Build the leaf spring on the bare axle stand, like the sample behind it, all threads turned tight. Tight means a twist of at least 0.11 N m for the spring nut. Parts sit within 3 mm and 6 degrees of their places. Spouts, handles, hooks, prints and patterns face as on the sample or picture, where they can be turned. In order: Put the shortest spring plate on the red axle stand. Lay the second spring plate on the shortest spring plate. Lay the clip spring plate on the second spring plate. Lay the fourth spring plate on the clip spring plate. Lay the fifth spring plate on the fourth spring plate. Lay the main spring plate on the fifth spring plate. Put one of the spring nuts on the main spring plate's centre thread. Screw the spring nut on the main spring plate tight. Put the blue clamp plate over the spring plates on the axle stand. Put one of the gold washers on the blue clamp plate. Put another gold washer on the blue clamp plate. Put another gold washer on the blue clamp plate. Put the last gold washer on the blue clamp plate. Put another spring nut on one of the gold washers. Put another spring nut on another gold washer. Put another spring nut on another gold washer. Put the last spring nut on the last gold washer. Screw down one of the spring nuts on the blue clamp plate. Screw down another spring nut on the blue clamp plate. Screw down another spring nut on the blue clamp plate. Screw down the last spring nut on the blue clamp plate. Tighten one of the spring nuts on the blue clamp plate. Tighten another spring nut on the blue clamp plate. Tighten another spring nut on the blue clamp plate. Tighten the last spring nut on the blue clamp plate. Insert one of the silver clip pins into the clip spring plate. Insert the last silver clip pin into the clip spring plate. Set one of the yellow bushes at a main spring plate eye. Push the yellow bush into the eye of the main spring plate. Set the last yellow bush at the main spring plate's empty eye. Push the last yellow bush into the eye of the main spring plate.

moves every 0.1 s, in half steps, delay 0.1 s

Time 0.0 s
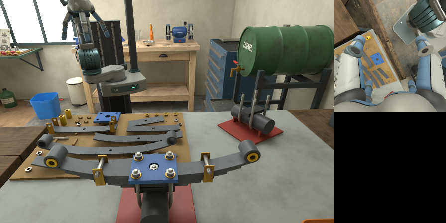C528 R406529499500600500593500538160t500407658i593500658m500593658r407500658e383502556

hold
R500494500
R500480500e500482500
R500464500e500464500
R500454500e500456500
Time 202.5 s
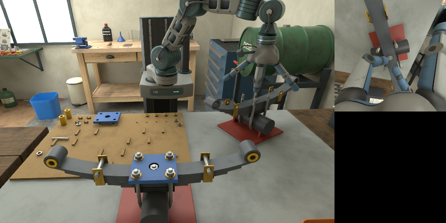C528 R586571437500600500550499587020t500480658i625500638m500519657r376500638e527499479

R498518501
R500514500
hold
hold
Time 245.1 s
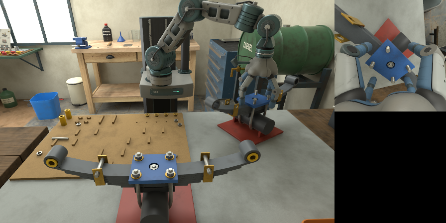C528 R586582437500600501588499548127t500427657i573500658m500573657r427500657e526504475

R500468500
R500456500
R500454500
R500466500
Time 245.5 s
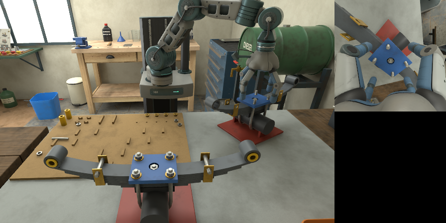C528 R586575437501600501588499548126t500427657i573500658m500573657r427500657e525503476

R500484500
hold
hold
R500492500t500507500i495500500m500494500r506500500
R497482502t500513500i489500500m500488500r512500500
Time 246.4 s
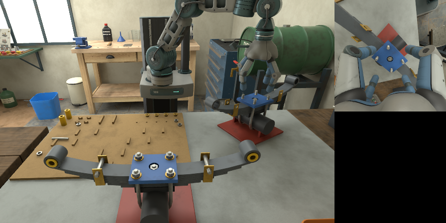C528 R581567439501600501587499550101t500441657i562500658m500561657r439500657e521499478

R402524539500492500500t500512500i488500500m500488500r512500500
R400530541501492502500t500512500i488500500m500488500r512500500
R400532541501494502500t500512500i488500500m500488500r512500500
R400532541501494502500t500512500i487500500m500488500r512500500
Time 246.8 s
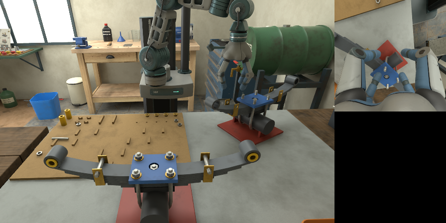C528 R561571447501600500584499555073t500456657i549500658m500547658r452500658e501492486

R399534539501494502500t500512500i487500500m500488500r512500500
R401534538501494502500t500510500i487500500m500488500r512500500
R400536533500494500500t500505500i488500500m500489500r511500500
R398536530500494500500t500503500i494500500m500495500r506500500
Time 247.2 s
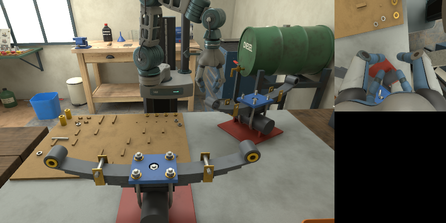C528 R540578456500600500581500558044t500470657i534500658m500534658r466500658e483489494

R398536526503494501500i498500499r502500499
R398538523503494501500t500506498i493500497m500493497r507500497
R398540518501494502500t500501499i498500499m500498499r502500499
R397540517501494502500t500503499i492500498m500493498r507500498
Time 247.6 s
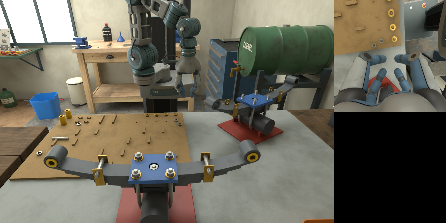C528 R518586462501600500579499562035t500474657i528500657m500528657r473500657e468489503

R396540512500494500500t500505498i489500496m500490496r510500496e450500530
R398540508500494500500t500507497i487500495m500488495r512500495e455500526
R397540509498494501500t500497501i505500502m500505502r495500502e464502526
R402540506498494501500t500494503r491500504e472502523
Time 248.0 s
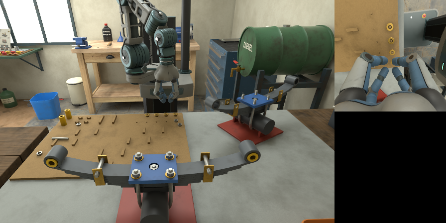C528 R495595465501600501576499566019t500479655i517500654m500517653r483500653e457489509

R415536505500494500500e481504515
R431528504e484504513
R454518503e489504509
R475508502499498503500e493502504
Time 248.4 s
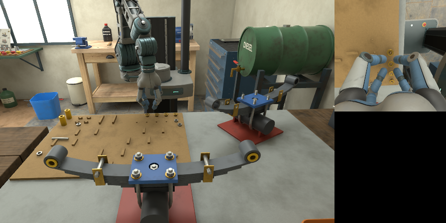C528 R477603466501600501573499569033t500474658i525500657m500526657r474500657e452489513

R490504499e498502501
Re501500502
hold
hold
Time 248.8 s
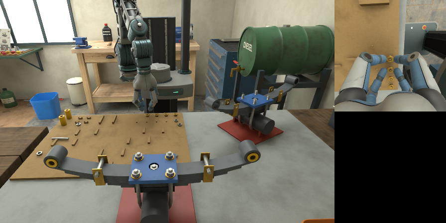C528 R474604466500600500572500569033t500474658i526500657m500526657r474500657e452490514

hold
R502522499
R503542498
R502548499
R500538500
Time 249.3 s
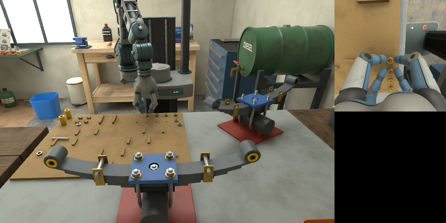C528 R474609466500600500572500569034t500474658i526500657m500526657r474500657e454490510

R500522500
hold
Re495508515
hold
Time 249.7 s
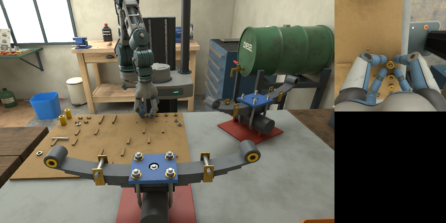C528 R474614466500600500572500569033t500474657i526500657m500526657r474500657e456491505

hold
hold
Rt500505500i496500500m500496500r504500500
hold
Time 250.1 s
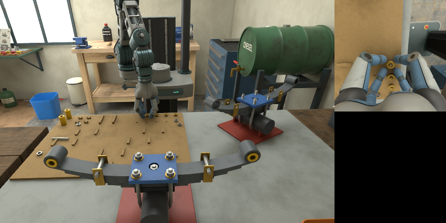C528 R474614466500600500572500569033t500474657i526500657m500526657r474500657e455493507

Rt500505500i495500500m500495500r504500500
Rt500505500i495500500m500495500r504500500
Rt500505500i495500500m500496500r504500500
Rt500505500i495500500m500495500r504500500
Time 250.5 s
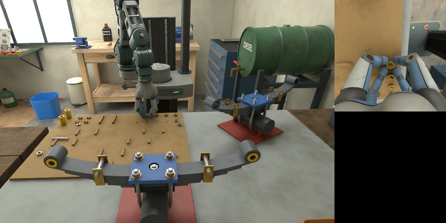C528 R474614466500600500572500569023t500479658i521500657m500522657r478500657e455493507

Rt500500499i499500500m500501500r504500500
Rt500503498i496500498m500496498r503500498
Rt500504498i495500497m500495497r504500498
hold
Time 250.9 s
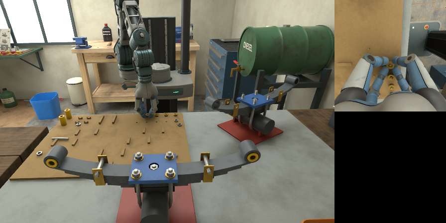C528 R474614466500600500572500569020t500481657i519500658m500521657r480500657e455493507

Rt500503499
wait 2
R500494500
R500488500
R500482500
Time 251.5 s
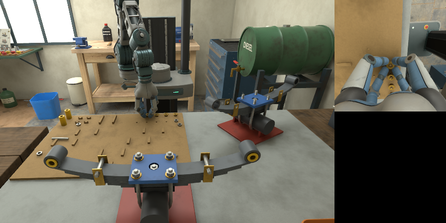C528 R474613466500600500572500569019t500482657i519500657m500520657r480500657e455492508

R500482500
R500490500
hold
hold
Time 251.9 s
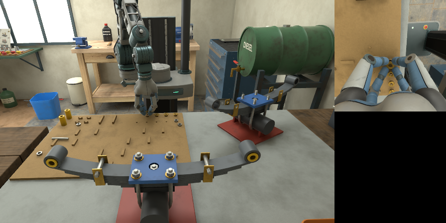C528 R474610466500600500572500569019t500482657i519500657m500520657r480500657e454492510

R506496498
R518490498
R541482493
R562472489
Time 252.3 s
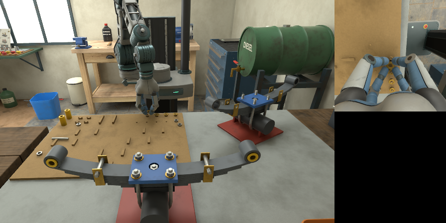C528 R477609466500600500572500569019t500482657i519500657m500520657r480500657e454492510

R580464487
R592458484
R600456481
R601454480
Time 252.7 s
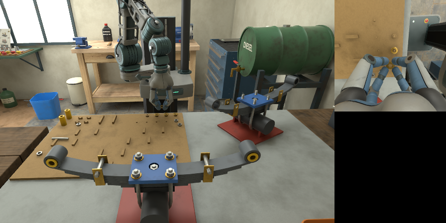C528 R495601462500600500572500569019t500482657i519500657m500520657r480500657e458491507

R599456477
R598456475
R598458470
R598458468
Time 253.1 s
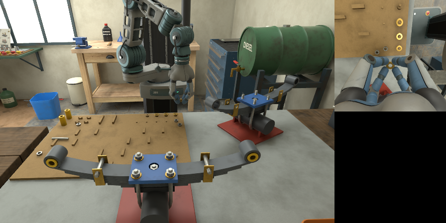C528 R516591457499600500572500569019t500482657i519500657m500520657r480500657e467492500

R598460463
R597462462
R594464458
R595464455e569528456
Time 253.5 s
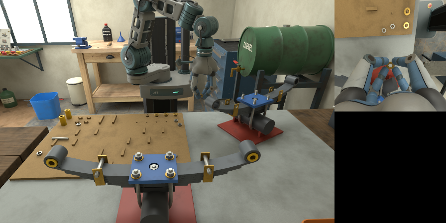C528 R537582449499600501572500569019t500482657i519500657m500520657r480500657e481494491

R594464454499500498500
R592466450
R593466449
R595468451i496500499m500496499r505500498
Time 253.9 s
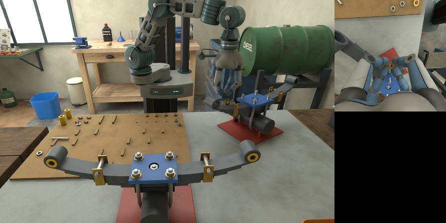C528 R557575438500600501572500569019t500482657i519500657m500520657r480500657e496500481

R593472452
R590482452
R572508461
R548532474
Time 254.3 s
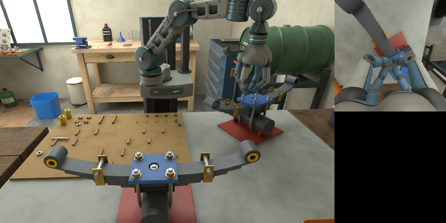C528 R576570428500600501572500569019t500482657i519500658m500520658r481500657e516508471

R520532487
R507522496
R500510500
hold
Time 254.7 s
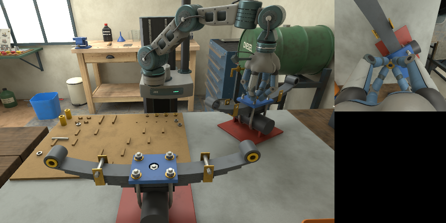C528 R581576426500600500572500569019t500482657i519500658m500520658r481500657e523512468

hold
hold
hold
R499508503
R499514503
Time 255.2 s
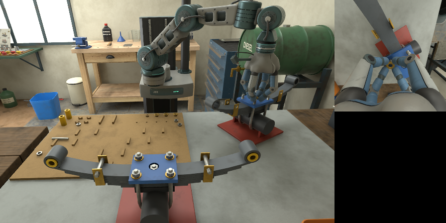C528 R581576426500600500572500569019t500482657i519500658m500520658r481500657e522512468

R501518502
R501516502
R500510500
hold
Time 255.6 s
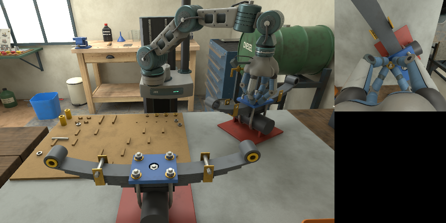C528 R581579426500600500572500569019t500482657i519500658m500520658r481500657e522512468

hold
hold
Rt500501500i498500499m500498499r502500499
Rt500499500i501500500m500499500r501500500
Rt500498500i502500500m500502500r498500500
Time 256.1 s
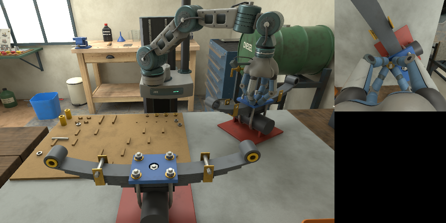C528 R581579426500600500572500569020t500482657i519500658m500520658r481500657e522513468

Rt500496500i504500500m500505500r496500500
Rt500493500i507500500m500507500r492500500
Ri506500500m500505500r494500500
Rr497500500
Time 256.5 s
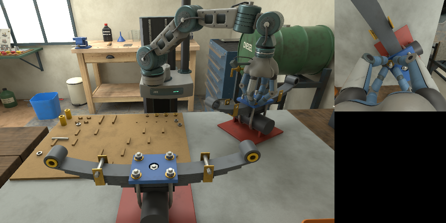C528 R581579426500600500572500569028t500477658i523500658m500524658r477500657e522513468

Ri501500500
R500492500
R500482500
R500476500
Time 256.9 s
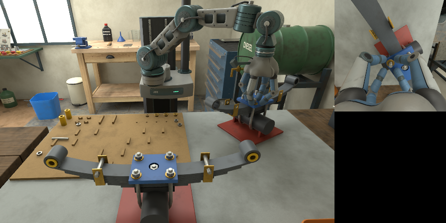C528 R581578426500600500572500569034t500473658i527500658m500527658r474500657e522512468

R498476501
R498482501
R500490500
hold
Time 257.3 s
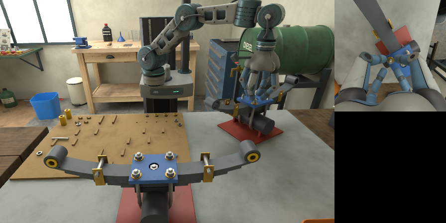C528 R581574426500600500572500569034t500473658i527500658m500527658r474500657e522511469

R500500500
hold
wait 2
R500492500
R497482502
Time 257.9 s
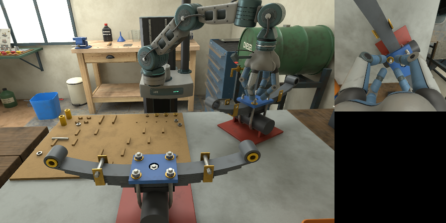C528 R581574426500600500572500569034t500473658i527500658m500527658r474500657e522511469

R483468514
R462462527e459480517
R436480544e431476530
R417506556
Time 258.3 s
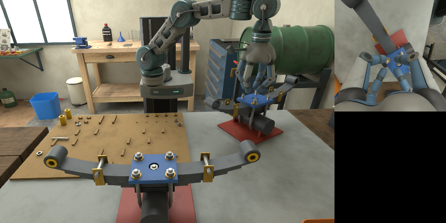C528 R575567430500600500572500569034t500473658i527500658m500527658r474500657e518508471

R410522560
R409530558
R408536552
R404538547
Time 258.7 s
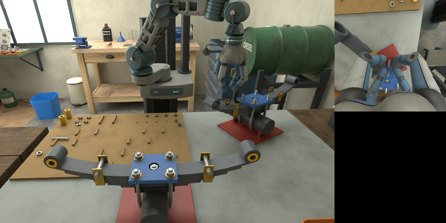C528 R556573443500600499572500569034t500473658i527500658m500527658r474500657e499501481

R403538541
R402540537
R401542535
R402544532
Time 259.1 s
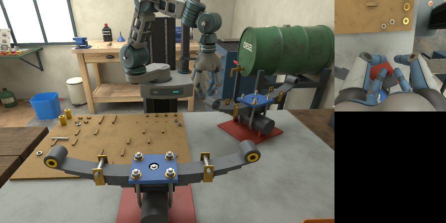C528 R535581451500600500572500569034t500473658i527500658m500527658r474500657e481495492

R401544531
R401544528
R400544526
R401544528
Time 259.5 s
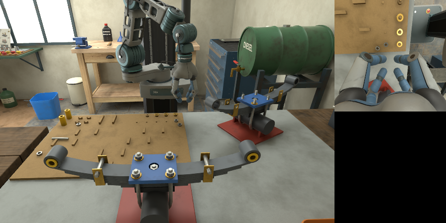C528 R511592459500600500572500569034t500473658i527500658m500527658r474500657e466492502

R403544527
R406542527
R417536523
R434528519
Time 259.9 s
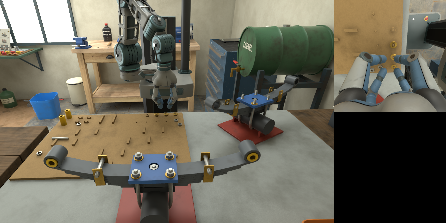C528 R494601464501600500572500569034t500473658i527500658m500527658r474500657e459491508

R457520511e489504516
R477510505
R491504504
hold
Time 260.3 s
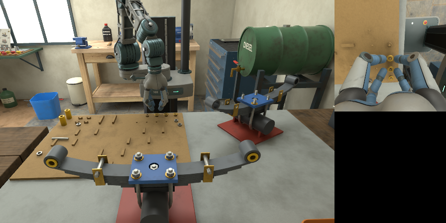C528 R485604467500600500572500569034t500473658i527500658m500527658r474500657e456491512

hold
hold
hold
R502522499
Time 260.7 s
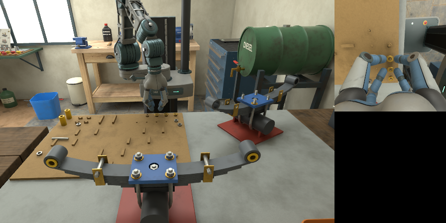C528 R485604466500600500572500569034t500473658i527500658m500527658r474500657e456491512

R502542499
R502548499
R502540499
R501522502
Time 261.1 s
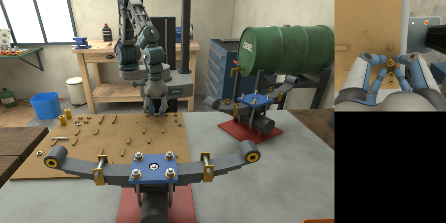C528 R486612466500600500572500569034t500473658i527500658m500527658r474500657e459493507

hold
R500502500
hold
Rt500505500i494500500m500494500r505500500
hold
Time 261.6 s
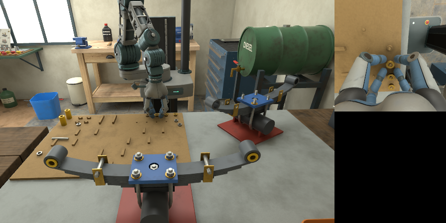C528 R486614466500600500572500569034t500473658i526500658m500527658r474500657e460494505

Rt500505500
Rt500505500i494500500m500494500r505500500
Rt500505500i494500500m500494500r505500500
Rt500505500i494500500r505500500
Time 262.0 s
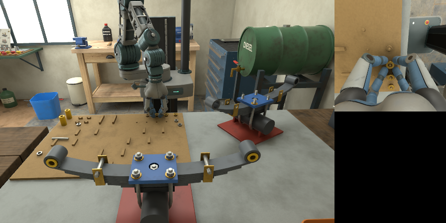C528 R486614466500600500572500569023t500479658i521500658m500521658r479500657e460494505

Rt500502499i497500498m500497498r502500499
Rt500503498i494500497m500494497r505500497
hold
Ri495500497
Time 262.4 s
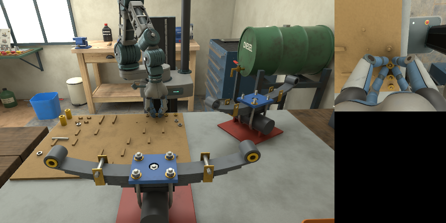C528 R486614466500600500572500569019t500481658i519500658m500519658r480500658e460494505

Rm500495498r504500498
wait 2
R500496500
R500488500
R500482500
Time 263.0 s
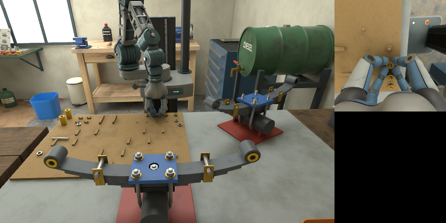C528 R486614466500600500572500569019t500481658i519500657m500519658r480500657e460493505

R500482500
hold
R500496500
hold
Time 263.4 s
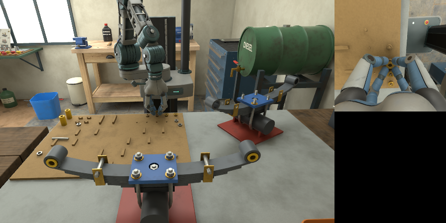C528 R486611466500600500572500569019t500481658i519500657m500519658r480500657e458492507

hold
R508498497
R518492495
R541484493i496500499
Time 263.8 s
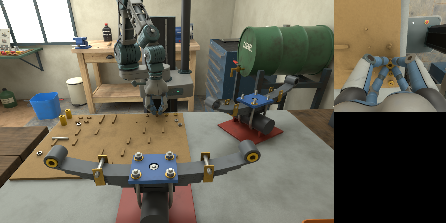C528 R487610466500600500572500569019t500481658i519500657m500519658r480500657e459492507

R561478492
R582470487
R595464484
R601462483
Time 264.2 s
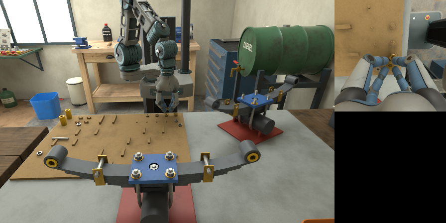C528 R501604464500600500572500569019t500481658i519500658m500519658r480500657e463492505

R602462482
R602462482
R601462483e551516472
R602462482
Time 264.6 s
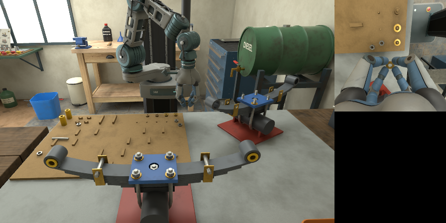C528 R523596460500600500572500569019t500481658i519500658m500519658r480500657e472494498

R602460484
R603462483
R602462482
R602462482
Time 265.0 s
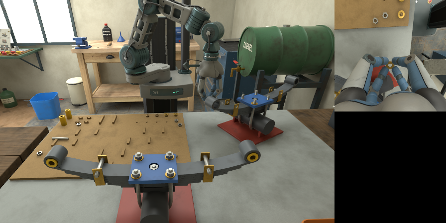C528 R545588456500600500572500569019t500481658i519500658m500519658r480500657e485497492

R602462482
R602462482
R602462484
R602464484
